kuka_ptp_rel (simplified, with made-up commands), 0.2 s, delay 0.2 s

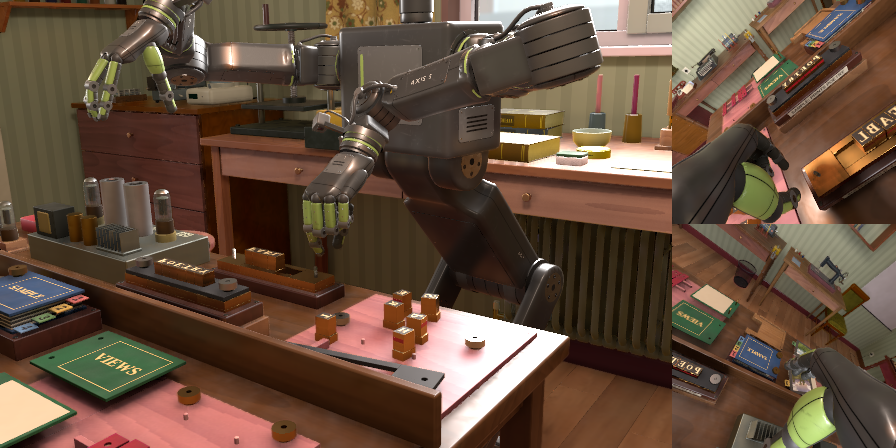R joints 93 28 -66 92 -119 97 -124, 562 -104 289, 0 0 -100, 100 0 0, 96, tips 15 -12 123, 21 106 124, 4 106 125, -13 107 122, -28 104 102. L joints 100 48 -113 136 45 -79 103, 407 161 87, 0 0 -100, -99 -12 0, 13, tips 15 -27 124, 15 -66 125, 7 -43 74, -10 -40 66, -22 -39 59. Torso joints 378. Base. Camera 1055 902 375, -65 -72 -25, -74 67 -3

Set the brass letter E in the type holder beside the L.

R: PTP_REL {A1 -0.23, A2 0.07, A3 -0.08, A4 0.10, A5 -0.14, A6 -0.18, A7 0.05}
L: PTP_REL {A1 2.00, A2 10.88, A3 -2.53, A4 0.32, A5 -0.03, A6 5.92, A7 -10.38}
L: GRIP(13.5)
SET_torso({t1 1.9})
